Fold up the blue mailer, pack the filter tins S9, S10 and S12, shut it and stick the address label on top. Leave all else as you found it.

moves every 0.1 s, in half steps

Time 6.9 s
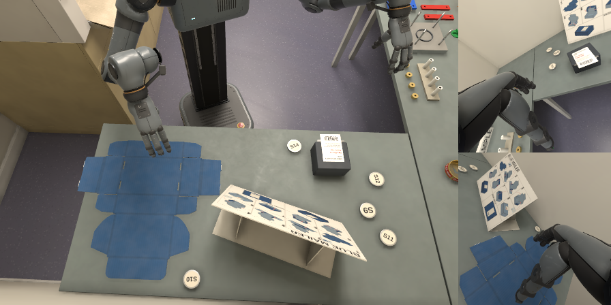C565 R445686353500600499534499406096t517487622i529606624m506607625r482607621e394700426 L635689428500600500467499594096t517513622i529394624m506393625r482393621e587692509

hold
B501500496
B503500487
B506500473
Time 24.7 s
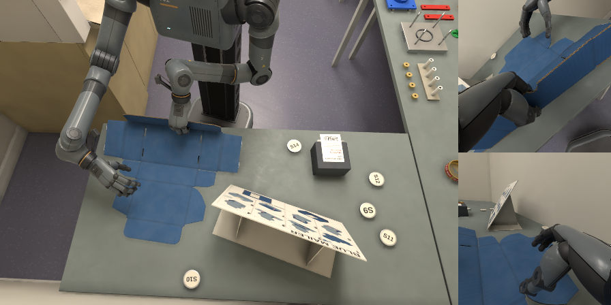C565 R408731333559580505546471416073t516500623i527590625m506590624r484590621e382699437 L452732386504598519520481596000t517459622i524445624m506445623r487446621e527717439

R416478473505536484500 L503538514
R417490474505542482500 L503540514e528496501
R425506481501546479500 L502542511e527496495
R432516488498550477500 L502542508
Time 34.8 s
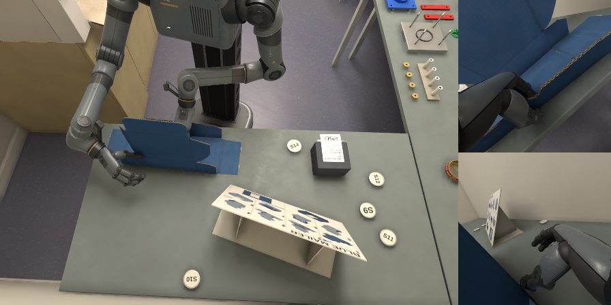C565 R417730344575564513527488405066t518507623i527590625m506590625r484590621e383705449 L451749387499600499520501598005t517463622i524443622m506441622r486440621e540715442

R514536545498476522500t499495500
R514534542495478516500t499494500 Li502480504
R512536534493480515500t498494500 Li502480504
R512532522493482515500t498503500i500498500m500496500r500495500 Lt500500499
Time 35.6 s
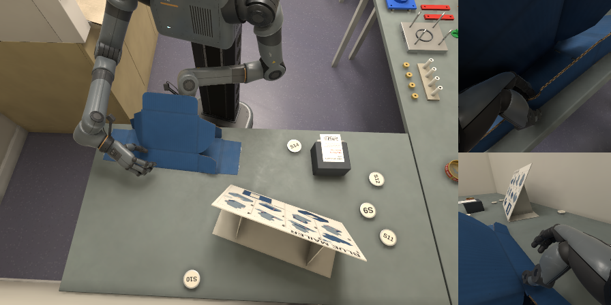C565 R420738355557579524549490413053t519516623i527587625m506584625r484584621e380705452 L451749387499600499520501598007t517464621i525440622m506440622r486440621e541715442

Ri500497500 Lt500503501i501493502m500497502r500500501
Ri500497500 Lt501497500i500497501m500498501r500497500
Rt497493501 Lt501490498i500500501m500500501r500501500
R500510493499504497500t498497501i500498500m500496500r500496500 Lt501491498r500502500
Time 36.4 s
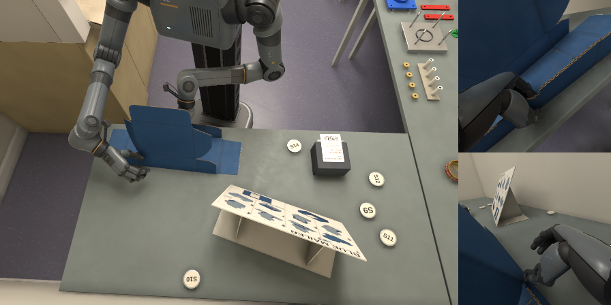C565 R416737346562576518538490408041t517522623i526579625m506580625r485579621e381704447 L451749387500600502520498598005t517464622i525442622m506442622r486441621e539716442

R439510443495516508500 L503498499518500495500t502486495i500503499m500501500
R426512463496514514500t499488500 L502496501517500496500t503478491i499509497m500505498
R416506480497514519500t500494500 L501494503517500496500
R413498492499514521500t500499500 L500498504515500495500t502482492i499511496m500506498r500502500
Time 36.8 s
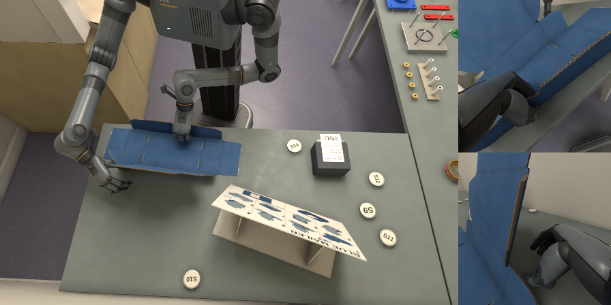C565 R400739336556582509528491405049t516514623i526579625m506579625r485579621e378700442 L452748387503599515520485597000t517458621i525442623m506442623r486442621e535716441

R411494498501514522500 L501514503
R418484502501516524500 L500522500503500499500t503482492r500502500
R437460505507518523500 L502518501t503481491r500502500
R458440507512518519500
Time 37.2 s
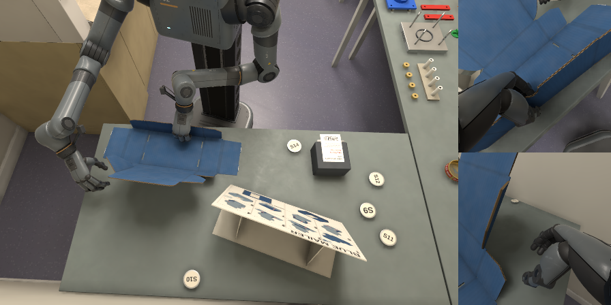C565 R382734337542590505517497402048t517514624i526579625m506579625r485579621e372696445 L452749388503598518520482596000t517458621i524444622m506444623r487444621e534716441

R473428505512514515500 L502518501
R485424505512510510500 Lr500504498
R492420505514508509500
R497430505513508506500
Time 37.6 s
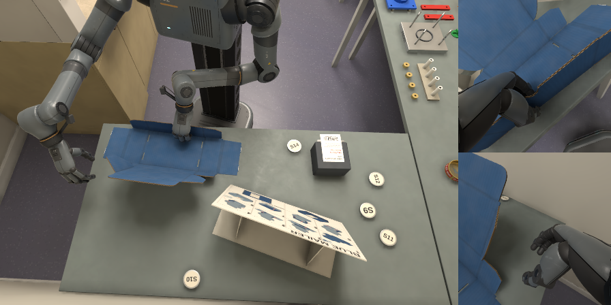C565 R378717339535593510508508401048t517514624i526579625m506579625r485579621e367691445 L452749387503598518520482596000t517459621i524444622m506444622r487445620e534717441

R499462502
hold
R499502497
hold
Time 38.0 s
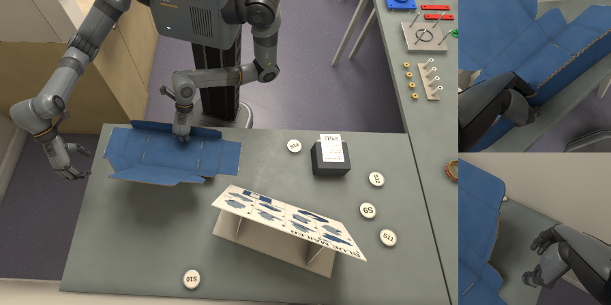C565 R378712339534593512506510401048t517514624i526579625m506579625r485579621e366689444 L452749387503598518520482596000t517459621i524444622m506444622r487446620e534717441

hold
hold
R499504497
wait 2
R501500498524506492500t500499500i500501500m500501500r500501500
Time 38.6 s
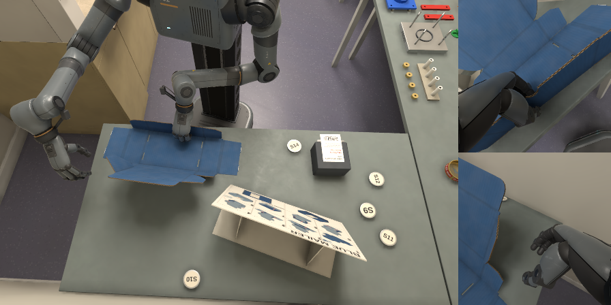C565 R378712339534593512506510401048t517514624i526579625m506579625r485579621e366689444 L452749387503598518520482596000t517459621i524444622m506444622r487446620e534717441

R504500500548510483500t500494500i501507500m500507500r499507500
R513500499557512481500t500488500i501512500m500512500r499512500
R524502499553512484500t500487500i501513500m500513500r499512500
R543502496541508488500i501508500m500508500
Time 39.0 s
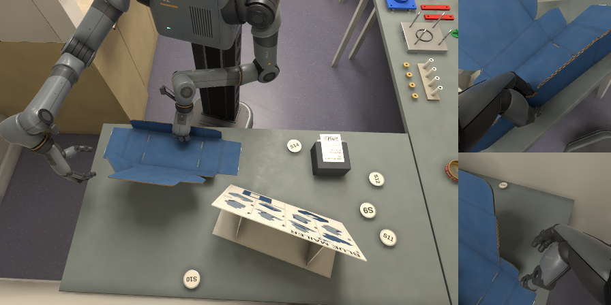C565 R382712341548578542501547412069t516504624i527590625m506590625r484590621e368682430 L451749387503598518520482596000t517459621i524444622m506444622r487446620e534717441

R558502494526504493500
R567500491511502498500
R570500487
R567502488
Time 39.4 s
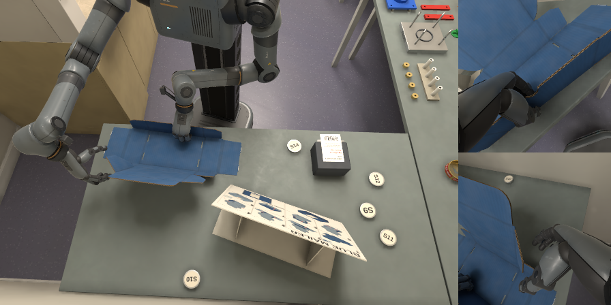C565 R396711339551571549501557418077t516500624i528593625m506593625r483593621e374682424 L452749387503598518520482596000t517459621i524444622m506444622r487446620e534717441

R560502491t500501500r500499500
R549500493t501505501i500497501m500499500
R534500498497500501500t500502500i500498500m500498500r500497500
R520496510492500502500t500504500i500498500m500499500
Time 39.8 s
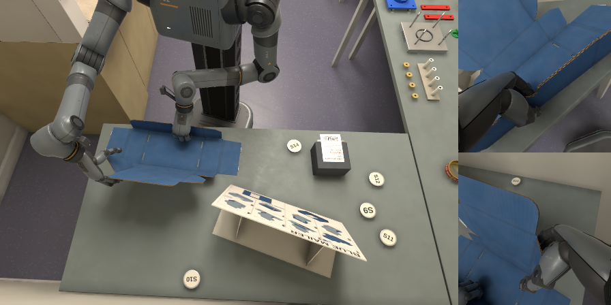C565 R407711338551571549501556417073t517503624i528591625m506592625r483592621e377684423 L452749387503598518520482596000t517459621i524444622m506444622r487446620e534717441

R509490523487498501500t500511500i500495500m500497500r500496500
R504488531483496501500t500503500i500497500m500495500r500496500
R505490534480494502500t500503500i500501500r500495500
R504492538476488501500m500495500
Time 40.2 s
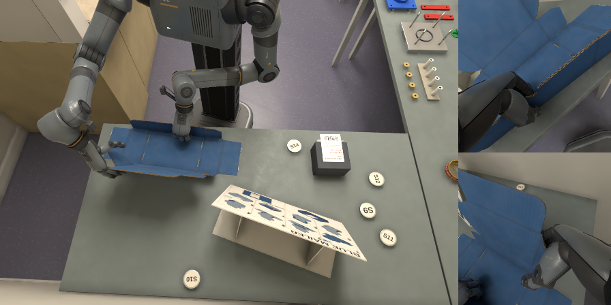C565 R409709344548578540502545411064t517508624i527589625m506588625r484587621e374690432 L452749387503598518520482596000t517459621i524444622m506444622r487446620e534717441

R504492545470482502500t500504500i500497500m500500499r500497500
R501494550464472505500t501513499i499491500m500498499
R499496547464462505500t501515499i499489500m500498500
R497500524476462504500t501520497i499488500m500495500
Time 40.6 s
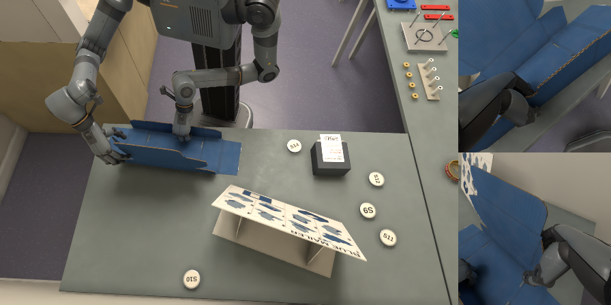C565 R409708355538588527521520404049t517519623i527583625m506585624r484584621e370695447 L452749387503598518520482596000t517459621i524444622m506444622r487446620e534717441

R493502500492464502500t501513498
R493502489499466502500t500503500i500496500m500498500
R494502487499466502500t499489501i500502499r500499500
R493502489499466502500t499482502i500505500
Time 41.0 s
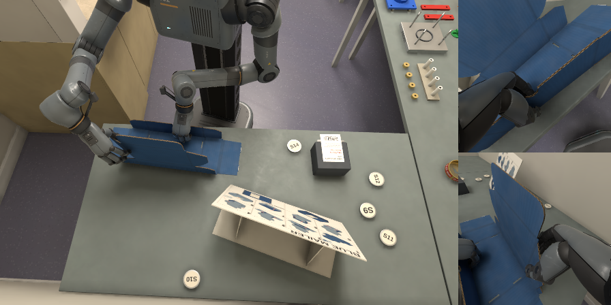C565 R408708354528591532545516412037t518527623i526578625m506582624r484584621e369692442 L452749387503598518520482596000t517459621i524444622m506444622r487446620e534717441

R492500490497468501500t499483501
R495500490496468502500t499487500i500503500r500499500
R498502489496466502500r500499500
R498502489497466501500
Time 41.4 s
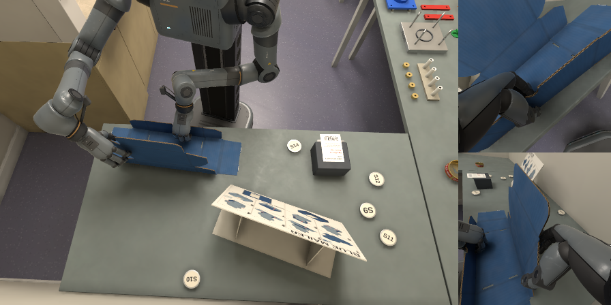C565 R406708352518592535566515426057t517509623i527583625m506582624r484583621e369688436 L451749387503598518520482596000t517459621i524444622m506444622r487446620e534717441

R498502489498466499500t499500500r500498500
R498502489496466500500t500509500i500496500m500498500r501494500
R499502487496466500500t501518499i499492500m500496500
R500502488497466501500t501526497i499487499m500494499r500500501
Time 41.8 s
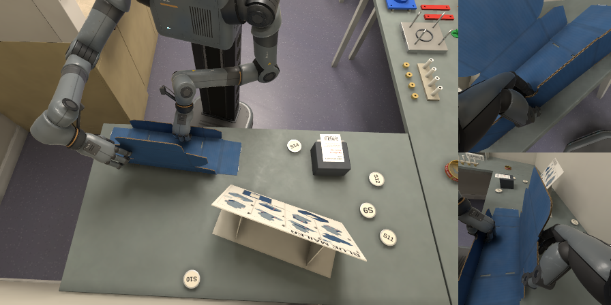C565 R405708350509593536583513445049t517515623i527581625m506580624r485578621e371684429 L451749387503598518520482596000t517459621i524444622m506444622r487446620e534717441

R500500488496468500500t501522496i499488498m500495499r500499500
R500500488496468500500t500512497i499490498m500493499r500498500
R502500489497466498500t500503499i500494499m500494500r500494500
R505500489497466498500t499496501i500499500m500498500r500497500e508470469
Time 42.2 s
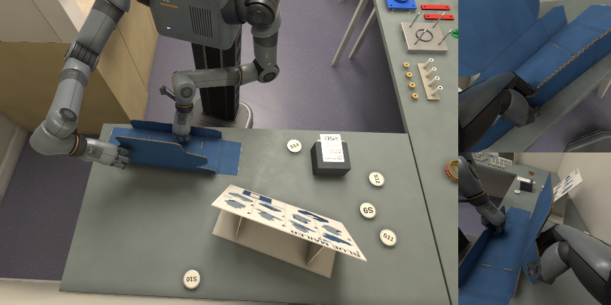C565 R405708348501594535594512467021t518533620i526569623m506572623r485576621e374680422 L451749387503598518520482596000t517459621i524444622m506444622r487446620e534717441

R504502490497472501500t499490502i500503501m500502501r500499500e498466477
R498500499499498502500t498483502i501511501m500508501r499506500e487486501
R496500507502526501500t498489502i501506501m500503501r500501500
R495502508507540500500t499486501i501510501m500506500r500505500
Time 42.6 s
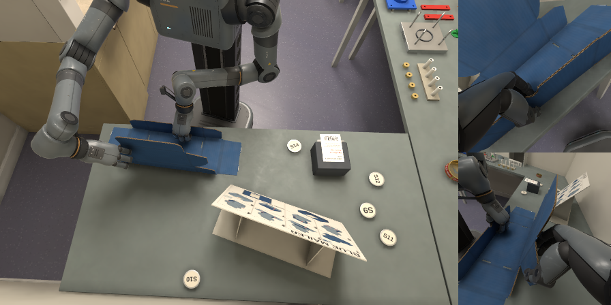C565 R406708348499594534595512470041t517519623i526576624m506577624r485577621e371677422 L451749387503598518520482596000t517459621i524444622m506444622r487446620e534717441

R495502504510542499500t499492501i500505501m500501500r500501500
R496504500510542499500t500491500i501509500m500505500r500505500
R496504500513540499500t500499500i500504500m500502500r500502500
R496502500515538498500t500499500m500504500r500504500
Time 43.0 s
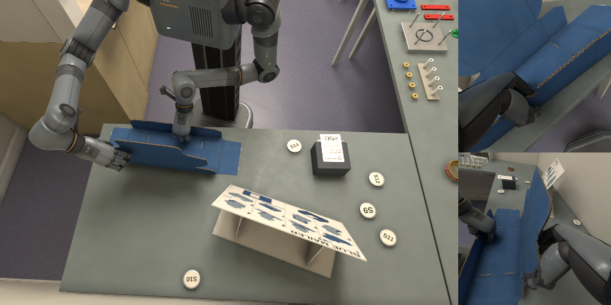C565 R405708349512591540580515443056t516509624i527584625m506581624r484581621e369680428 L451749387503598518520482596000t517459621i524444622m506444622r487446620e534717441

R497504498517538499500t500502500i500498500m500502500r500502500
R498506492519538503500
R499506483522536507500t500502500m500499500r500499500
R503506473523534508500t500503500m500499500
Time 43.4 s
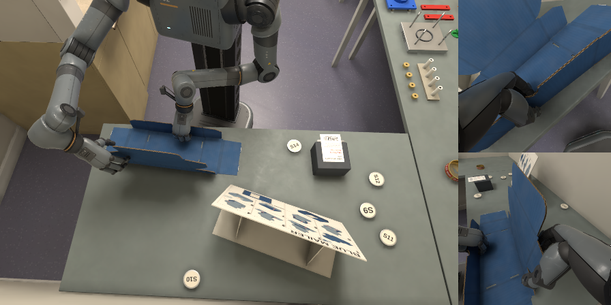C565 R405709348523585548561526425055t517511624i527582625m506582624r484582621e369680428 L451749387503598518520482596000t517459621i524444622m506444622r487446620e534717441

R503510466526532507500t501509500i500496500m500497500r500498500
R500512462525532506500t500502500i500499500m500499500r500498500
R497512463525534506500t500504500i500497500m500499500
R490516463524534503500t500501500i500499500
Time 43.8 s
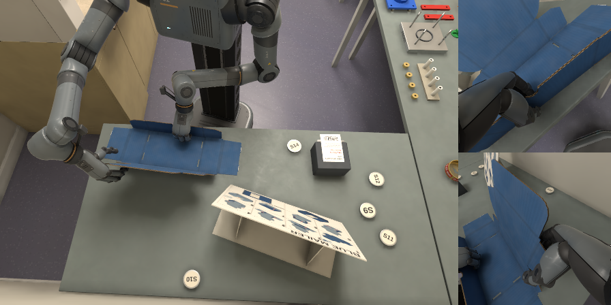C565 R406711340533576557539544419048t517516624i527580625m506581624r484580621e373677421 L451749387503598518520482596000t517459621i524444622m506444622r487446620e534717441

R480518464522534502500t500497500i500501500m500501500r500501500
R469516474517532506500t500494500i500503500m500503500r500503500
R456512487514528511500t500495500i500502500m500501500r500502500
R433506500511524516500i500501500m500501500
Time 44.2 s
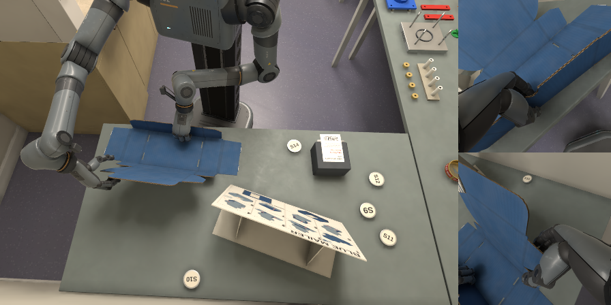C565 R400713335543569558517557420053t517512624i527582625m506582624r484582621e375673416 L452749387503598518520482596000t517459621i524444622m506444622r487446620e534717441

R414502509504520519500t500501500i500499500m500498500r500499500
R412502513494514520500t500501500
R422506515485508519500r500498500
R450518518474502514500t500504500i500498500
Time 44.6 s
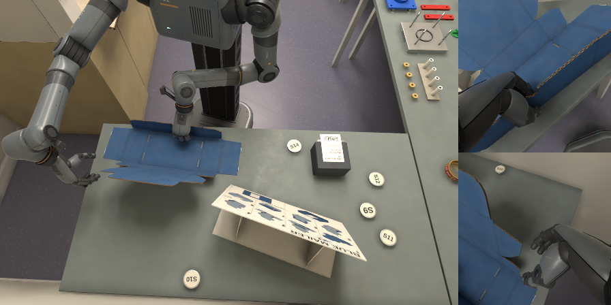C565 R381714337539577551499555417052t517513624i527581625m506581624r484581621e368673423 L451749387503598518520482596000t517459621i524444622m506444622r487446620e534717441

R476532523463496510500t499500500i500499500e456536584
R490544527460492508500t500504500i500498500m500499500
R496548528460490508500t500499500i500499500m500500501r500499500
R498554529460492510500m500499500
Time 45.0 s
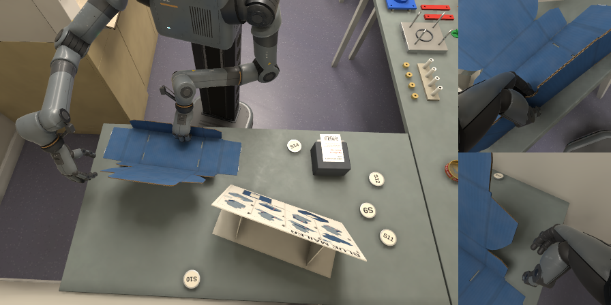C565 R378723342531591527500529404048t517515624i526579625m506580625r484580621e361682442 L451749387503598518520482596000t517459621i524444622m506444622r487446620e534717441

R502560534462494511500t500499500
R513566536469494511500
R525566535475496513500
R542560527484498511500
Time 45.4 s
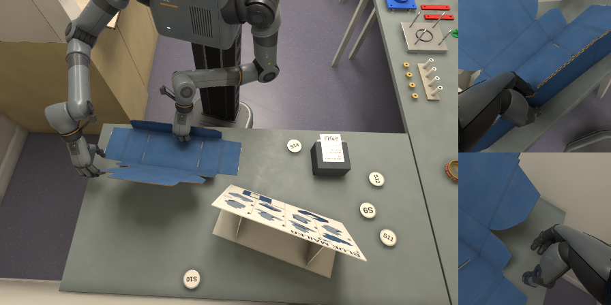C565 R380737350521598505503504400049t517514624i526579625m506579624r484580621e361690461 L451749387503598518520482596000t517459621i524444622m506444622r487446620e534717441

R551550520490500508500
R534530510497500505500
hold
R501502498500500500500
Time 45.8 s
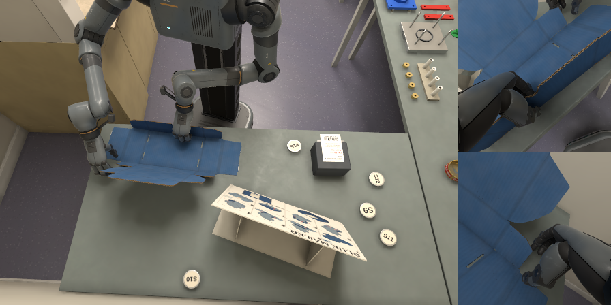C565 R387743352517598501503500400049t517514624i526579625m506579624r484580621e364695465 L451749387503598518520482596000t517459621i524444622m506444622r487446620e534717441

hold
hold
hold
Re523522501
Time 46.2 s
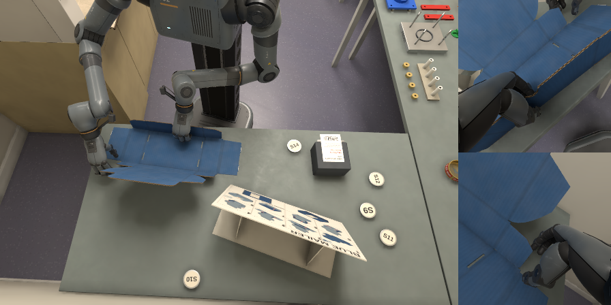C565 R387743352517599500503500400049t517514624i526579625m506579624r484580621e365695465 L451749387503598518520482596000t517459621i524444622m506444622r487446620e534717441

Re547542501
Re557548500
Re559546497
Re562542492
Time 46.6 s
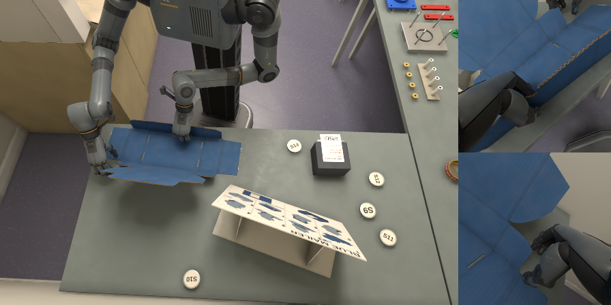C565 R387743352518598500503500400049t517514624i526579625m506579624r484580621e376704465 L451749387503598518520482596000t517459621i524444622m506444622r487446620e534717441

Re566536490
R501502498e565532487
Re545522488
hold
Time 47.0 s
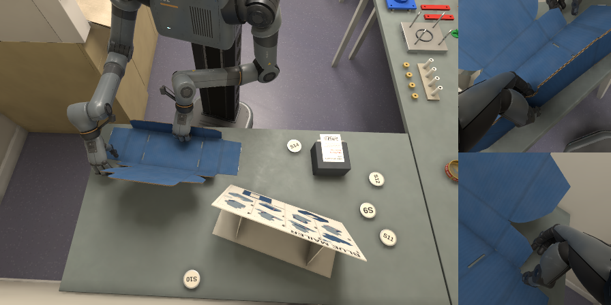C565 R387743352517598500503500400049t517514624i526579625m506579624r484580621e389711463 L451749387503598518520482596000t517459621i524444622m506444622r487446620e534717441

R498502499
hold
hold
R510508525500498500500
R519516552503496499500
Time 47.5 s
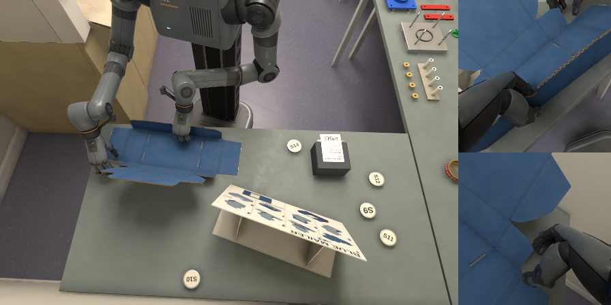C565 R388744354517599500504500400049t517514624i526579625m506579624r484580621e389712466 L451749387503598518520482596000t517459621i524445622m506445622r487446620e534717441

R517512563503494499500
R512504560500490500500
R508502550494476498500
R506502539489460498500
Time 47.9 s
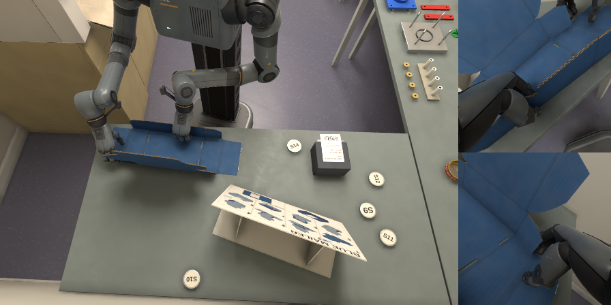C565 R391745368517598501514498401049t517514624i527580625m506579624r484580621e389712478 L451749387503598518520482596000t517459621i524444622m506445622r487446620e534717441

R503500525486450500500
R502500515481446500500e466482509
R502500508481446497500i500499500e468482494
R501498503482444495500
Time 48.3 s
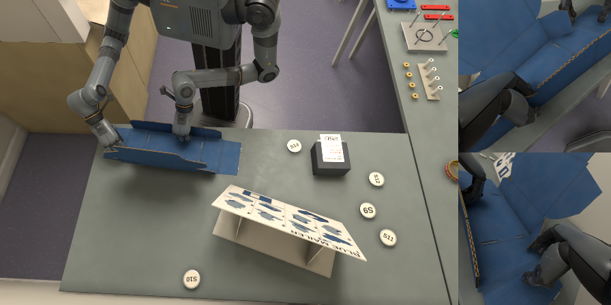C565 R392745372518598495551486415049t517514624i526579625m506579624r484580621e382708481 L451749387503598518520482596000t517459621i524444622m506445622r487446620e534717441

R504496498482444495500i500499500
R509494496483444494500
R515492495484444495500
R520492494484442495500
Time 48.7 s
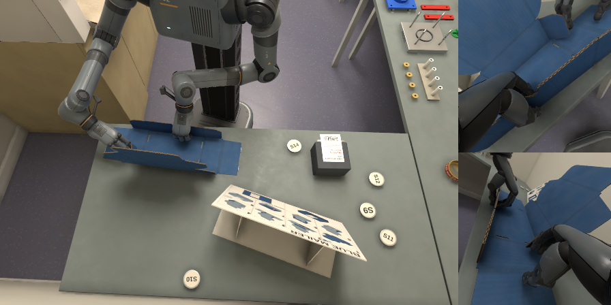C565 R394744371525597491580475446048t517514624i526578625m506579624r484580621e375704473 L451749387503598518520482596000t517459621i524444622m506445622r487446620e534716441

R530494493489442495500
R539498494493446500500
R554502497494462513500
R566506497497480524500i500501500
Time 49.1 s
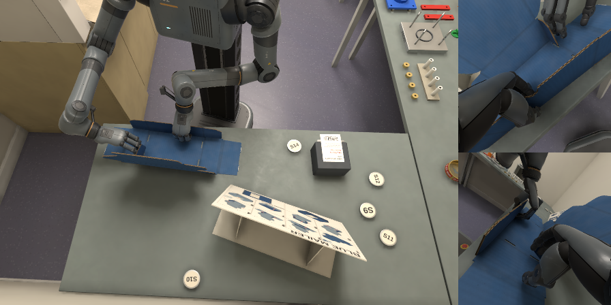C565 R403743371525597494595474482048t517514624i526578625m506579624r485579621e373702462 L451749387503598518520482596000t517459621i524445622m506445622r487446620e534716441

R567510488493492529500e517512492
R560514476489500529500
R543516466494502525500
R523512467499500516500
